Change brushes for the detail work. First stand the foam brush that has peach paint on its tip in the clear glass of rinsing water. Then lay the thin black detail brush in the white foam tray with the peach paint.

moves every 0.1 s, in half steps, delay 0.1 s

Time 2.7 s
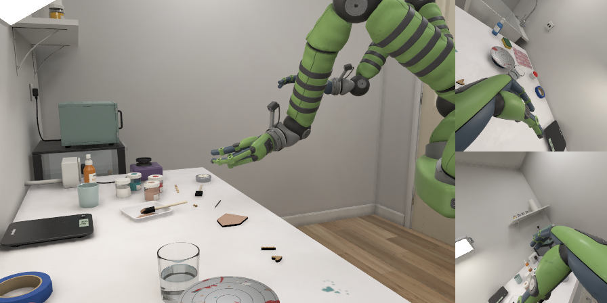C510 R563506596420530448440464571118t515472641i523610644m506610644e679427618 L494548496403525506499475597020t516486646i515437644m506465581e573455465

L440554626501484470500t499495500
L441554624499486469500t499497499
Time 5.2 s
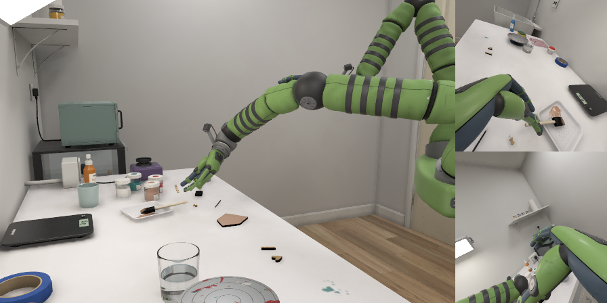C510 R563506596420530447439464571118t515472641i523610644m506610644e679427618 L469580546425566491473483595016t516482647i515438644m506465580e561505511

L502502499
L496516498m500501501
L492532499
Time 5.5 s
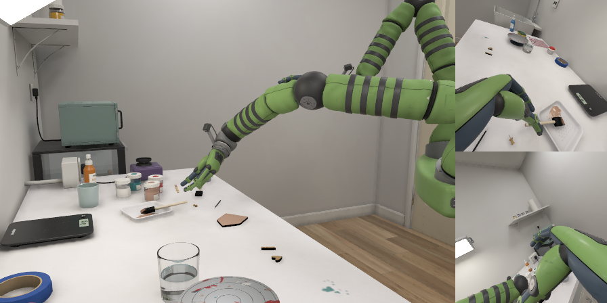C510 R563506596420530447439464571118t515472641i523610644m506610644e679427618 L469580546425566491473483595016t516482647i515438644m506465580e561505511

L487546501
L487548501
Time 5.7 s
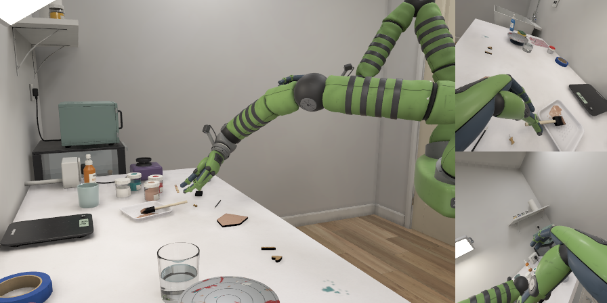C510 R563506596420530447439464571118t515472641i523610644m506610644e679427618 L468582546425566491473483595016t516482647i515438644m506465581e561507511

L490548501t499499499
L492542499
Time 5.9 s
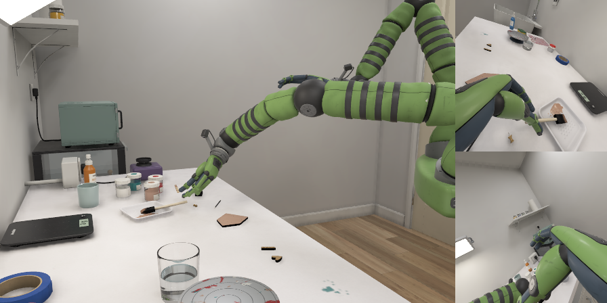C510 R563506596420530447439464571118t515472641i523610644m506610644e679427618 L467586546425566491473483595016t516482647i515438644m506465581e562511513

L494538500
L497532497
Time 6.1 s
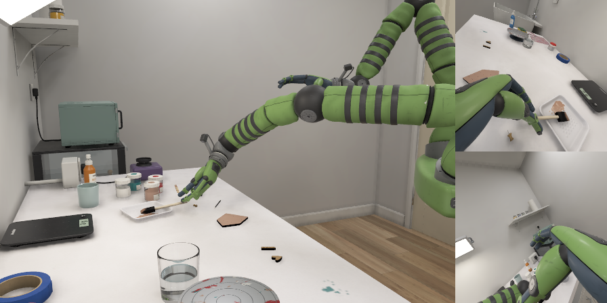C510 R563506596420530447439464571118t515472641i523610644m506610644e679427618 L466590546425566491473483595014t517480647i515438644m506465581e562515514

L500520497
hold
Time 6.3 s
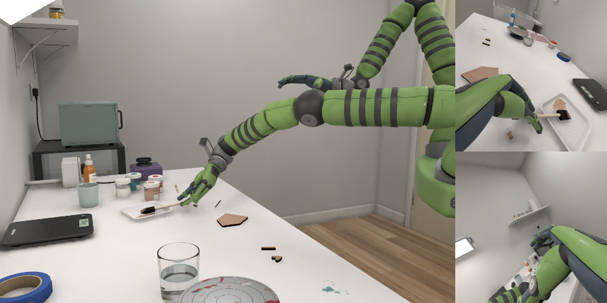C510 R563506596420530447439464571118t515472641i523610644m506610644e679427618 L466593546425566491473483595013t517479647i515438644m506465581e562517515

L500502497
Lt499497499i500504500
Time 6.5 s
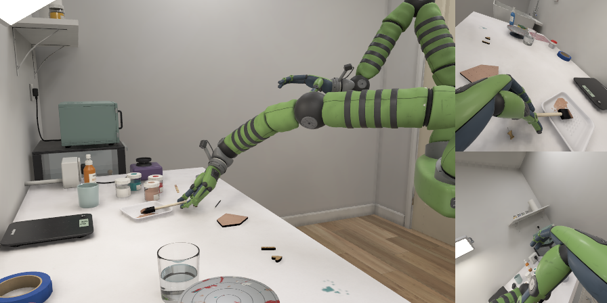C510 R563506596420530447439464571118t515472641i523610644m506610644e679427618 L466594546425566491473483595013t517479647i515438644m506465581e563518515

Lt499495499i500506500m500501501
L502498499t499495499
